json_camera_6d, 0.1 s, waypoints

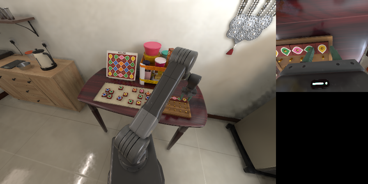R 429 62 904, 0 70 71, 98 15 -15, 54. Base. Camera 733, 0 -70 -71
{"arm": {"position": [0.429, 0.062, 0.904], "rotation": [0.211, -0.699, 0.684, 0.978, 0.150, -0.148], "gripper": 0.054}, "base": [0.000, 0.000, 0.000]}

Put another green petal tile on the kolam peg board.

{"arm": {"position": [0.428, 0.056, 0.898], "rotation": [0.220, -0.699, 0.680, 0.976, 0.156, -0.155], "gripper": 0.054}, "base": [0.001, 0.000, 0.000]}
